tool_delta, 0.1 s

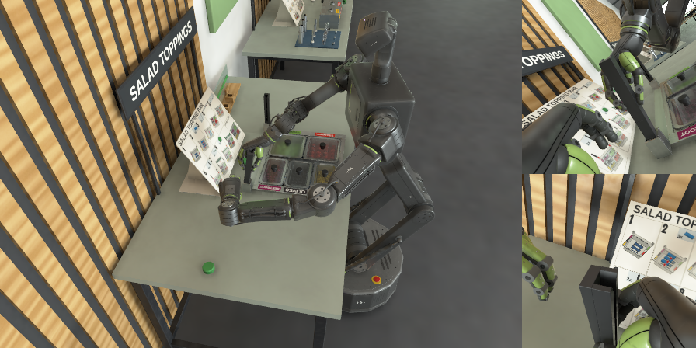R -99 1032 1139, -22 89 -40, -97 -14 21, 18, tips 14 31 124, 24 63 125, 6 64 125, -10 43 56, -22 42 51. L -143 1041 1017, -3 83 56, 5 56 -83, 43, tips 15 -18 124, 24 -75 125, 6 -75 126, -10 -40 66, -22 -39 60. Base. Camera 2019, -3 68 73, 100 5 0

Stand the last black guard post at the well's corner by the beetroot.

R496503500504505503485t506534485i497482493m499483492r500500500l501499501 L500500500500500500499t500500500i500500500r500500500l501500500
